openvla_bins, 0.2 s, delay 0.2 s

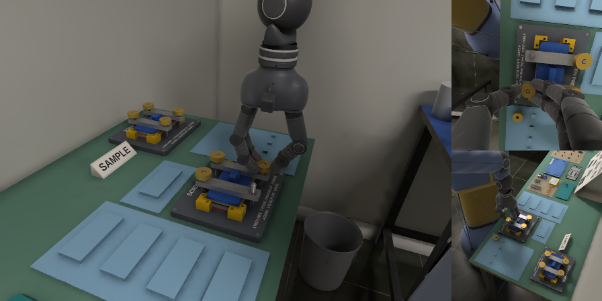R 74 20 545, -4 87 49, -95 -19 26, 16, tips 0 -21 177, 15 18 178, -15 18 178. Camera 1157, 4 -87 -50

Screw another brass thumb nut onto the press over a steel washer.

128 128 127 128 123 125 25 128 121 131 128 134 130 128 134 130
